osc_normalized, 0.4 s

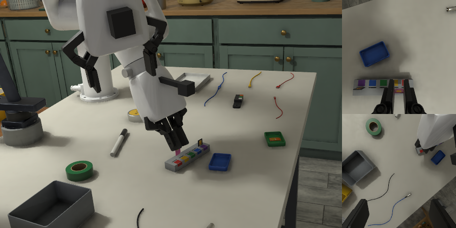R 412 -227 1075, 1 13 -99, 75 65 9, 89. L 442 -68 887, 44 -22 -87, -44 -90 0, 14. Camera 697 -842 1276, -30 88 -38, 95 29 -7

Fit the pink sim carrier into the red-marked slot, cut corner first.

[0.000, 0.000, 0.000, 0.000, 0.000, 0.000, -1.00, -0.027, -0.052, -0.030, 0.000, 0.000, 0.000, 0.90]
